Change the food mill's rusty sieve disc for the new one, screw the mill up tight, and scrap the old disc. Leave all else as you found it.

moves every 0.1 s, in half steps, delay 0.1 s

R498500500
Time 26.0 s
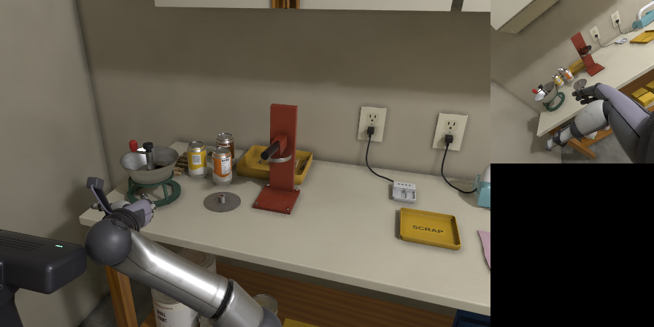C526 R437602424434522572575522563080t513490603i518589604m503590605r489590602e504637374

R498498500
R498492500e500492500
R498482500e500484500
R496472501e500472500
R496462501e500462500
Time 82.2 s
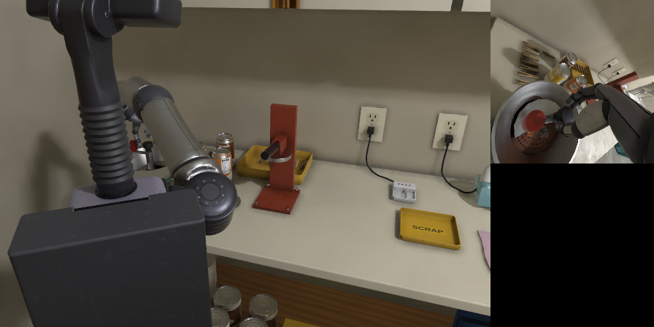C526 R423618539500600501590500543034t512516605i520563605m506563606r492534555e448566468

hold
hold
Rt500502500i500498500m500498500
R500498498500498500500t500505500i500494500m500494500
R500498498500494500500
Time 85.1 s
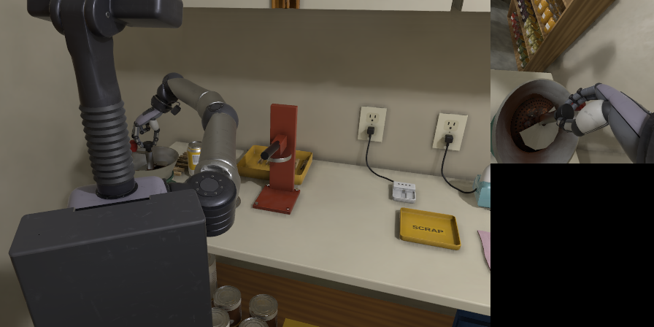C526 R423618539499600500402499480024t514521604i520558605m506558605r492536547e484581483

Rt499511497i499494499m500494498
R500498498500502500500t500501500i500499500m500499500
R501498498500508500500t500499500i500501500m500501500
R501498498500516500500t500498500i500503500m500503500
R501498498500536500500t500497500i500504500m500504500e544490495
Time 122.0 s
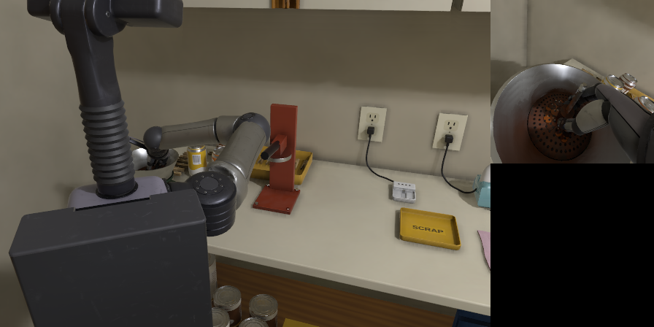C526 R424641538458590513529500596021t513521605i520555606m505556605r491534555e504587481

Rt500505499i499496499m500499500
Rt501512498i499496498m500499499r500500498
Rt501516497i499494498m500497498
R498496499i499493498m500496498r500500498
R498486499t501512497m499495498r500500498
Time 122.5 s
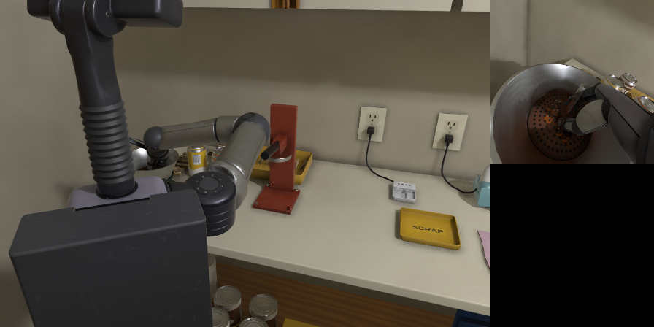C526 R424641538458590513529500596019t512523605i520554606m506555605r491534554e504587481

R498470499r500500498
R500446498t502512497r500500498
R500424498
R500400498r500500498
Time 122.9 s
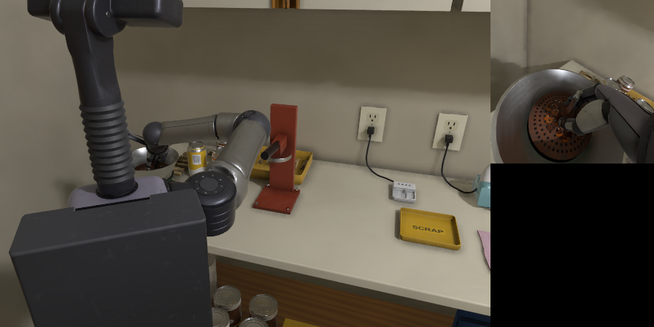C526 R424636538458590513529500596019t512523605i520554606m505555605r491534551e504586481

R500386498e503460489
R500384498r500501498e501462489
R500394498
R503416495500506500500r500501498
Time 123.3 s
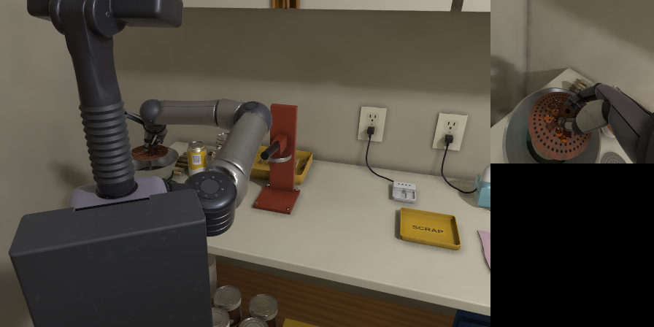C526 R424619538458590513529500596019t513523605i520554606m505555605r491535549e505579479

R509436494500512500500
R526450487500520500500
R549456482500526500500
R578456474500530500500
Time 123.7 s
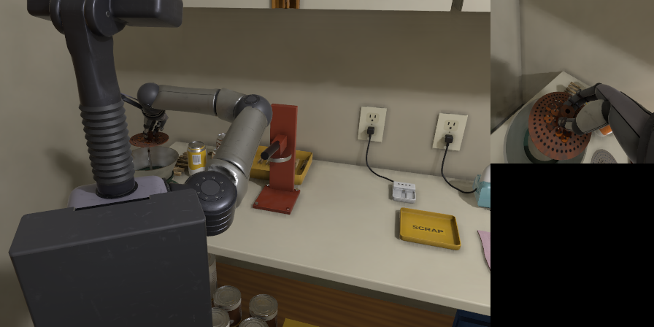C526 R426609538459590516536500593019t513523605i520554606m505555605r491535548e505575478

R601454469500530500500e567492465
R622454461500528500500e584500455
R634452458500526498500e594510446
R642454457500524498500
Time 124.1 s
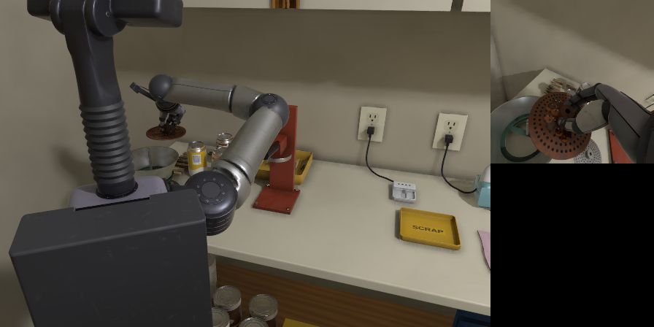C526 R442602534462590522550500586019t513523605i520554606m505555605r491535548e514573473

R646454456500522498500
R648456455500520498500
R648458455500520500500
R648462455500522500500
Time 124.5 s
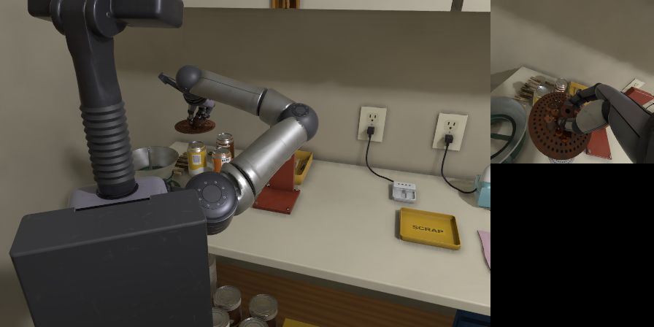C526 R466595527465590527560499580019t513523605i520554606m505555605r491535548e529575463

R648466455498526500500
R649472455498530499500
R649478455498532499500
R649488455500532498500
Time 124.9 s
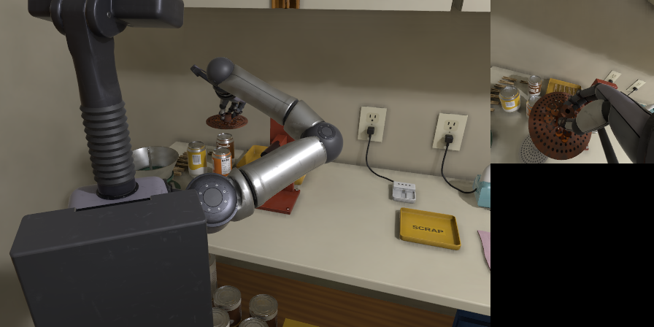C526 R487590522468590531570500572019t513523605i520554606m505555605r491535548e541582451

R652494456500532498500
R652504456500534498500
R652510456500534498500
R651518454500534500500
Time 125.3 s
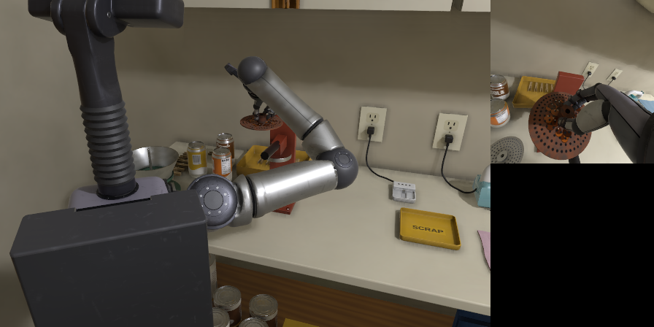C526 R514589514475590536582500557019t513523605i520554606m505555605r491535548e547593441

R649526455500532500500e514568441
R648534457498532500500e511564437
R646540458498532499500
R644546458500532498500
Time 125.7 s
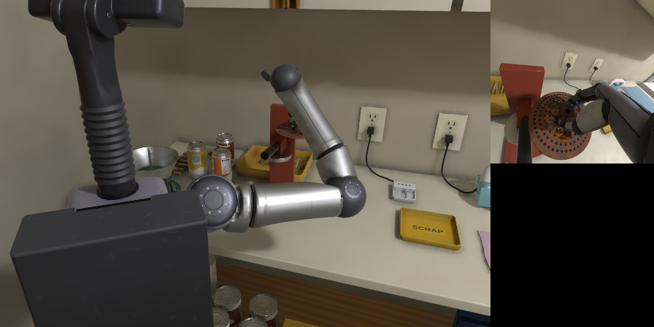C526 R538593508481590540591501541019t513523605i520554606m505555605r491535548e550604432

R642552459500532498500
R640560459500532498500
R638566459500530498500
R634570460500530498500
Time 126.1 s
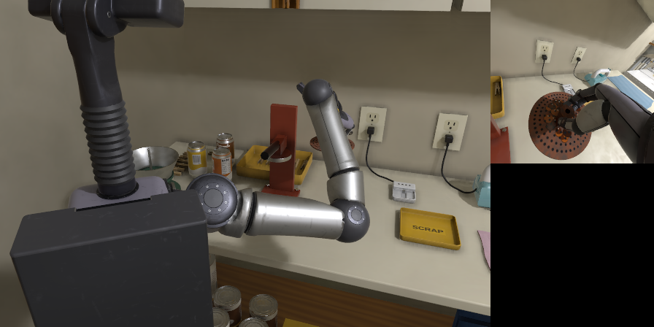C526 R562602502489590542597500525019t513523605i520554606m505555605r491535548e551613423

R632574461500526498500t500512497i499492498m501495498r500501499
R631578461500524498500
R629580462500522498500
R629580462500520500500
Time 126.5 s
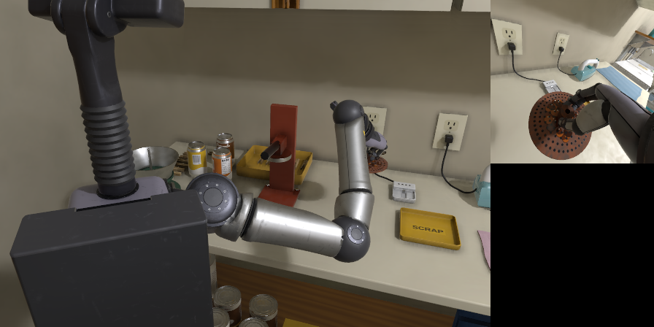C526 R583614496495590543599500511019t511523605i521553606m506555605r491536547e549619415

R627582462500520500500
R625582465500522498500t503512497e494516493
R621582466500522498500
R614576468501524498500
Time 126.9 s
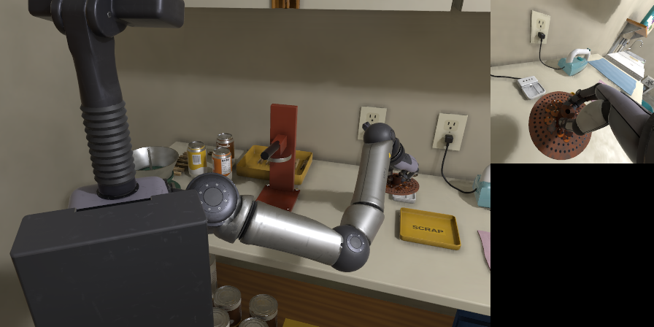C526 R604628490500590543600501500019t511523605i521553606m506555605r491536547e548622411

R604572470501524498500
R591566475501526498500
R579560478500526498500
R562552485500528498500
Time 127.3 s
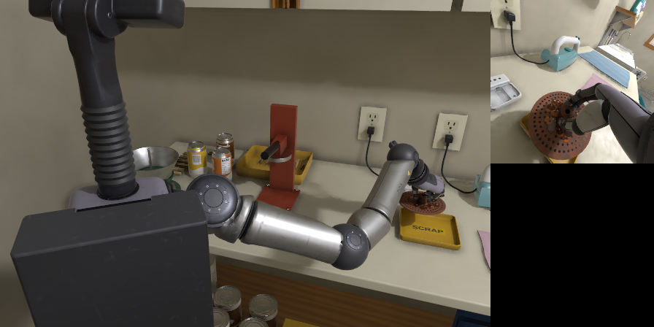C526 R621640486506590543599500487019t512523605i521553606m506555605r491536547e549622413

R547544488500528500500e506478523
R527536493502524500500e505480513
R514528497501518498500e506482507
R504518499
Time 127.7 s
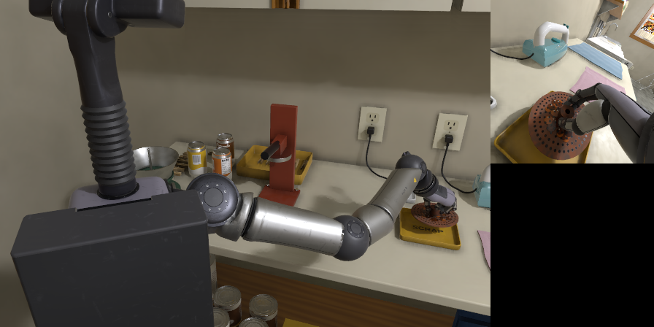C526 R629647484512590542596500473019t512523605i521553606m506555605r491536547e549619416

R500508500t503512497
hold
hold
hold
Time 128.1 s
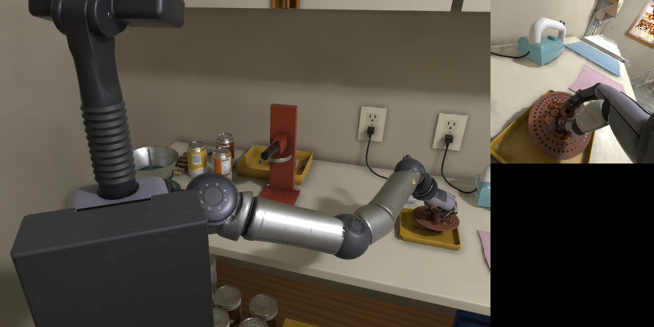C526 R630649484514590542595499470019t513522605i521553606m506555605r491536547e550618416

hold
hold
R496496501
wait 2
R484510504499500502500
R476522504
R476536504
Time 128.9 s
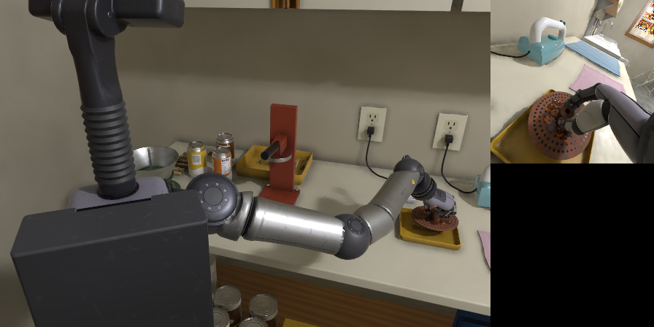C526 R629650484513590541595500470019t513522605i521553606m506555605r491536547e550618416

R482542502499500502500
R490542500
R494534500
R496520499
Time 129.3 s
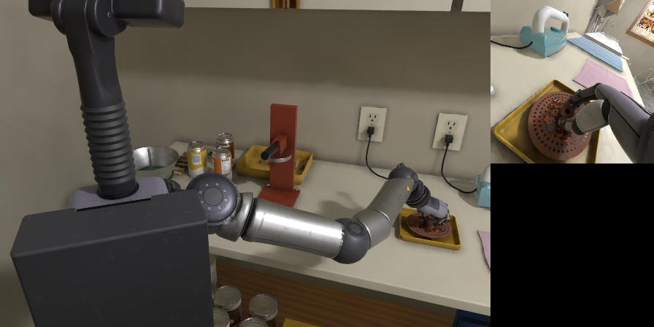C526 R627657484512591541595501470019t513522605i521553606m506555605r491536547e549620415

hold
hold
R498498500
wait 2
Rt503509498i498494498m499496499
Rt501503499i499498499m500499499
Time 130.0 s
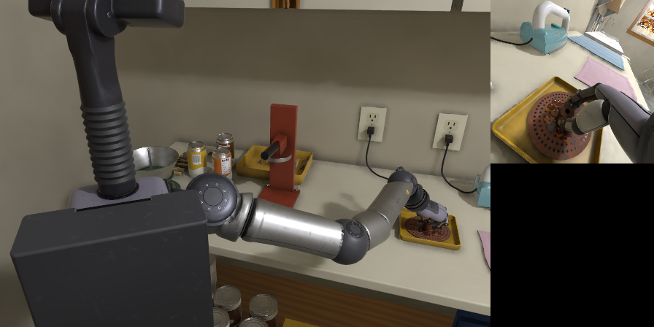C526 R626659484512591541595501470019t513522605i521553606m506555605r491536547e549621415

Rt500499500i500501500m500501500
Rt500498500i501502500m500502500
Rt500497500i500503500m500504500
Rt500496500i500504500m500505500
